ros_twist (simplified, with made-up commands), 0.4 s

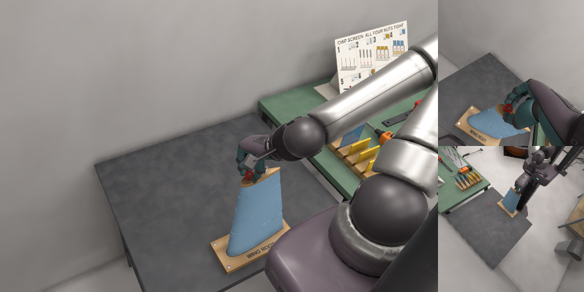R 354 62 371, 0 0 -100, 100 9 0, 15, tips 15 29 125, 24 59 126, 6 60 126, -10 40 66, -22 38 59. Base. Camera -103 432 1041, 60 -37 -71, -48 -88 4

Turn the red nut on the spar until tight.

twist: {linear: {x: -0.001, y: -0.001, z: -0.001}, angular: {x: 0.01, y: 0.01, z: -0.75}}
gripper: {position: 0.000}
thumb: {thumb_x: 0.005, thumb_y: 0.055, thumb_z: -0.020}
index: {index_x: -0.005, index_y: -0.024, index_z: -0.010}
middle: {middle_x: 0.000, middle_y: -0.020, middle_z: -0.012}
ring: {ring_x: 0.000, ring_y: 0.000, ring_z: -0.008}
little: {little_x: 0.001, little_y: 0.002, little_z: -0.005}
cmd_vel: {linear: {x: 0.000, y: 0.000}, angular: {z: 0.000}}
